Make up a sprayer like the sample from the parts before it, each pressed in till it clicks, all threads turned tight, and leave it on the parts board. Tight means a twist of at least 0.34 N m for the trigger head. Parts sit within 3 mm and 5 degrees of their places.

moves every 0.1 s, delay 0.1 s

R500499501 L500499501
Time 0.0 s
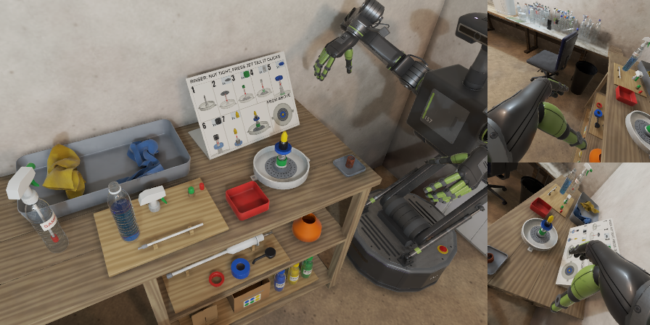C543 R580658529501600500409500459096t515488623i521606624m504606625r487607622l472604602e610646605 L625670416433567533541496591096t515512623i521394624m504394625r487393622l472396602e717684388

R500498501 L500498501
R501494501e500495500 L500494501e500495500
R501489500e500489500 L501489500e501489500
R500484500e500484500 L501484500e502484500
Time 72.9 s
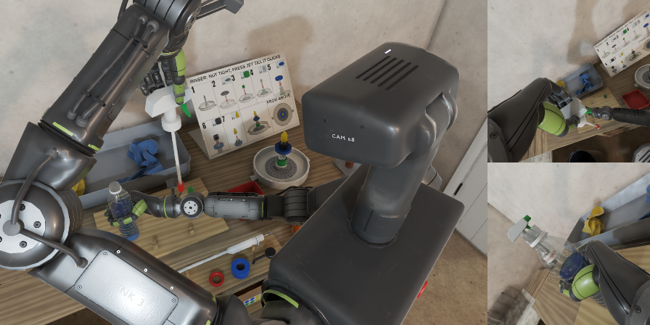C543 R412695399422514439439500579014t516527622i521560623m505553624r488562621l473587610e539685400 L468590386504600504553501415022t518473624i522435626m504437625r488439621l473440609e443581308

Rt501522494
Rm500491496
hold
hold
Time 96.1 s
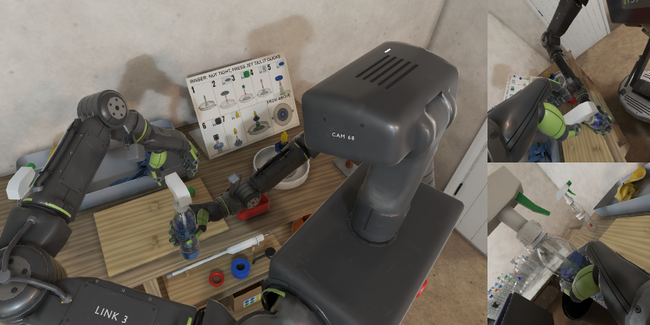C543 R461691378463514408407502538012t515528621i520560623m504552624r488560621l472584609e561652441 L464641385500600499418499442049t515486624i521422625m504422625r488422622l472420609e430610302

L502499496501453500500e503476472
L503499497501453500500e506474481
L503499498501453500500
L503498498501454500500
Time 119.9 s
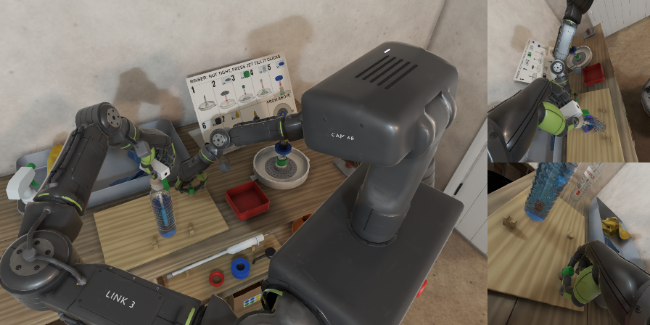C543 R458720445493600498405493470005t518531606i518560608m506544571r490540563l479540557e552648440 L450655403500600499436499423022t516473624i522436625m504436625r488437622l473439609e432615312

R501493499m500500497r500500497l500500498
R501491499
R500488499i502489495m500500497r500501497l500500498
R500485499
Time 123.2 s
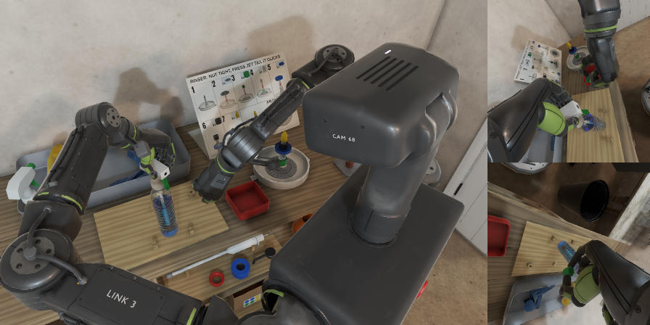C543 R476673411453553570475568431006t518531607i518560608m506546563r490543556l478542551e553607442 L450655403500600500436499423022t516473624i522436625m504437625r488438622l473439609e432615312

R498481476520485500500
R496481477520484500500
R492481479520484500500
R489481481520484500500
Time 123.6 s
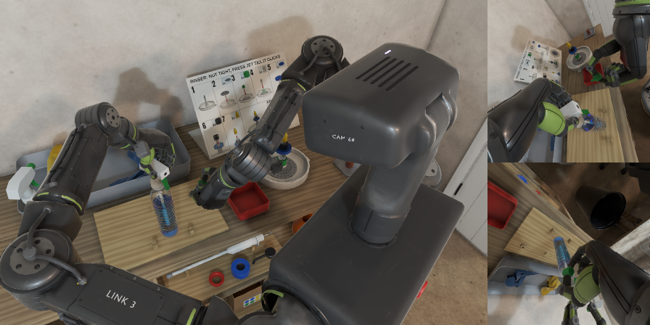C543 R474664401436532570489586450006t518531607i518560608m506546563r490543556l478542551e543598435 L450655403500600500436500423022t516473624i522436625m504437625r488438622l473439609e432615312

R486481483520484500500
R484482485519484500500
R485486490514488500500
R488490495510492501500t499508495
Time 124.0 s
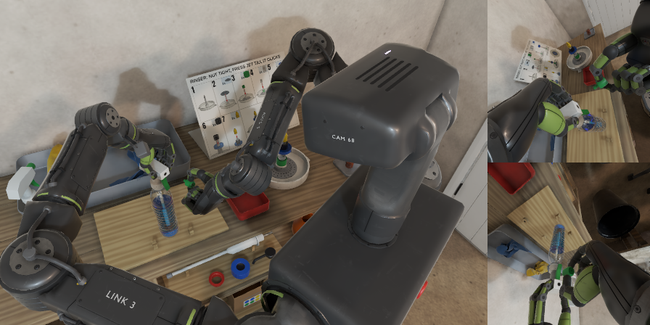C543 R467656394420513559497597475006t518531607i518560608m506546563r490543556l478542551e535591426 L450655403500600500436500423022t516473624i522436625m504437625r488438622l473439609e432615312

R492494499505495501500 Lt499468488r501505498
R495497502
R496499504500500500500
R497499504
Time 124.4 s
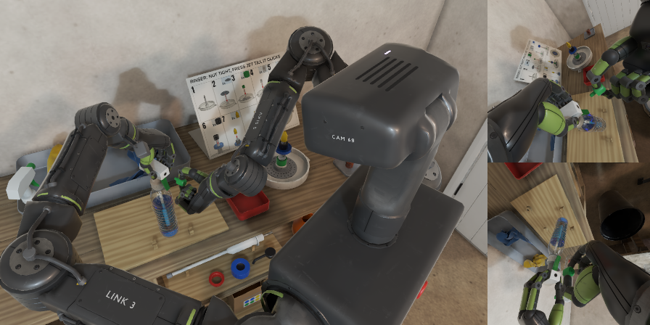C543 R463654394417509555498598481006t517532607i518560609m506546563r490543556l478542551e534589424 L450655403500600500436500423022t516473624i522436625m504437625r488438622l473439609e432615312

hold
R500499500
hold
hold
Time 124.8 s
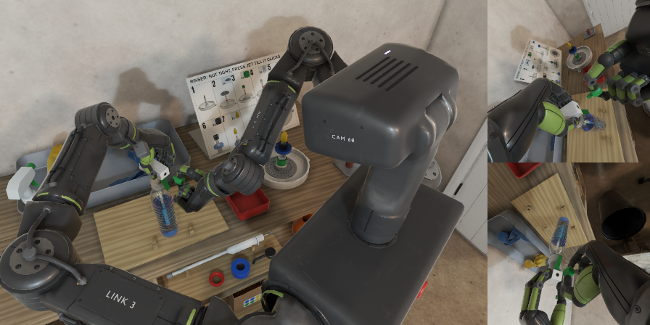C543 R462654395417509555498598481006t517532607i518560609m506546563r490543556l478542551e534589424 L450655403500600500436500423022t516473624i522436625m504437625r489438622l473439609e432615312

hold
hold
R502499500
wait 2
R501500500
hold
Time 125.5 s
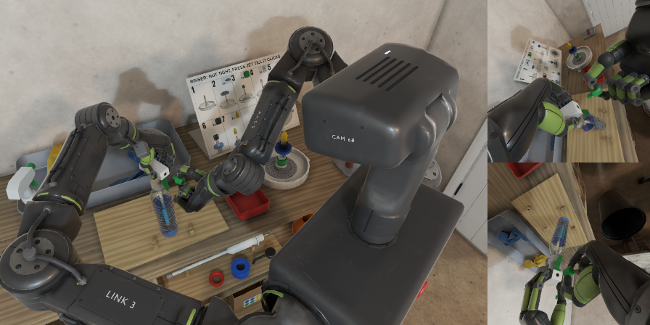C543 R462654395417509555498598481006t517532607i518560609m506546563r490543556l478542551e534589424 L450655403500600500436499423022t516473624i522436625m504437625r489438622l473439609e432615312

hold
R499500502t500513493i503484491
R495502504500501500500t501517491i504481488
R492503506t502517490
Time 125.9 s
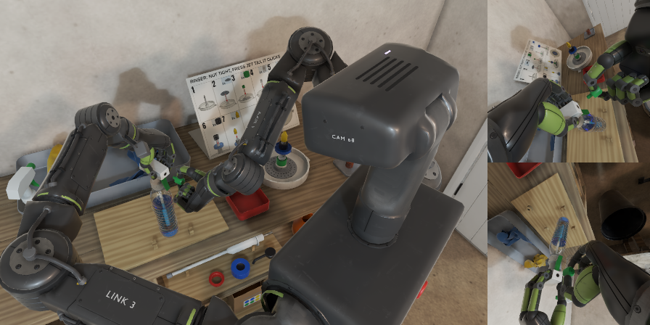C543 R461654395417509555498598481006t517532607i519560609m506546563r490543556l478542551e534590424 L450655403500600500436500423022t516473624i522436625m504437625r489438622l473439609e432615312

R490503507500501500500t502518490i502480487
R492502507
R495500504
R497499502 Lt500467487i498520492r500504499
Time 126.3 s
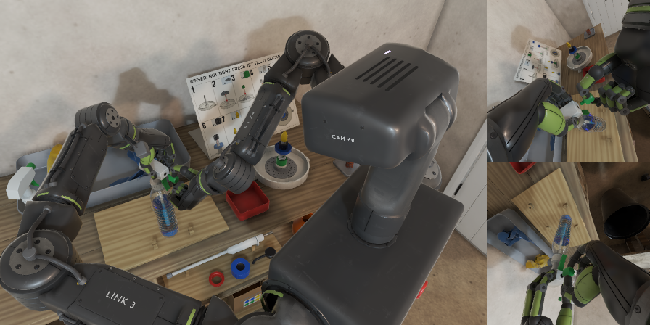C543 R457656398418509557498598481006t516532607i519560609m506546563r490543556l478542551e533591425 L450655403500600500436500423022t516473624i522436625m504437625r489438622l473439609e432615312

R498499501499500500500
R499499501497500502500
R500498502494500504500
R500498502493500506500
